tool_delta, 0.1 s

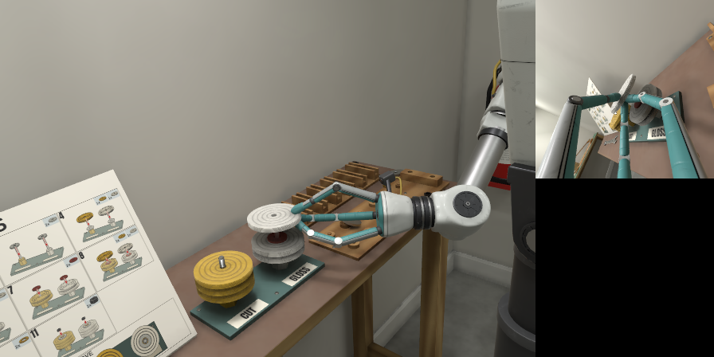R 12 410 758, -99 0 10, 0 100 0, 5, tips 0 -14 199, 5 3 197, -6 3 197. Base. Camera 515, -4 39 92, 99 10 0

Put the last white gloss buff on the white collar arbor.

R502506499500500500502t500520493i492484494m507485495
